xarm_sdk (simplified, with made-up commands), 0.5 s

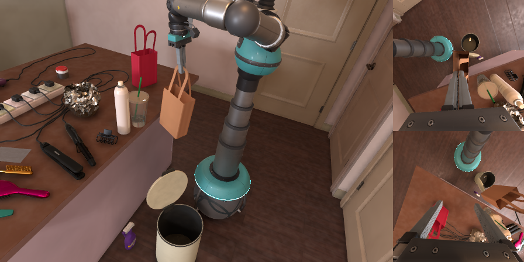R 303 -93 1211, 1 0 -100, 0 100 0, 80. L 329 188 1127, -15 -2 -99, 69 71 -12, 2. Camera 360 1078 1510, -11 -79 -60, -99 5 12
right.set_servo_cartesian([303.1, -93.1, 1211.3, -179.9, 0.4, 179.9])
right.set_gripper_position(850)
left.set_servo_cartesian([329.2, 187.9, 1127.3, -173.2, -5.6, 135.1])
left.set_gripper_position(19)

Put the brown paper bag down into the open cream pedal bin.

right.set_servo_cartesian([303.0, -92.9, 1211.5, -179.8, 0.4, 179.9])
left.set_servo_cartesian([292.4, 282.6, 1016.1, -178.5, -9.3, 110.5])
left.set_gripper_position(1)
